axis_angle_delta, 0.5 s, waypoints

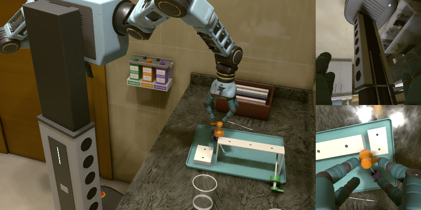R 146 -517 998, -7 -1 -100, -21 98 0, 28, tips 18 -22 131, 19 22 131, -19 22 131, -19 -22 131. L 154 228 925, -41 -39 -83, 54 -83 13, 112, tips 19 66 131, 19 -66 131, -19 -66 131, -19 66 131. Base. Camera -816 -959 1644, 69 51 -51, 60 -80 1

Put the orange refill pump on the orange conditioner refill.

right position: -1.2 -1.2 -0.9; rotation: -0.86 -0.19 -0.47 1.3; gripper: 2.8; thumb: 0.0 0.0 0.0; index: 0.0 0.1 0.0; middle: 0.0 0.0 0.0; ring: 0.0 -0.1 0.0
left position: 0.1 0.0 0.0; rotation: -0.04 1.00 0.08 0.1
base: 0.0 0.0 0.0
